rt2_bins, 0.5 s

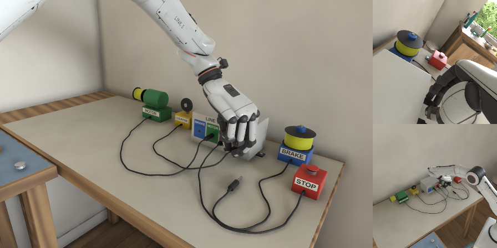R 690 -239 53, 3 -1 -100, -42 -91 0, 11, tips 21 46 177, 34 78 179, 9 77 178, -14 57 93, -30 56 85. Base. Camera 28 -303 384, 88 27 -38, 31 -95 3

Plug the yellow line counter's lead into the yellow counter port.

0 132 127 128 128 128 128 255 132 162 114 124 112 121 126 114 119 128 128 122 129 129 123 128 128 128
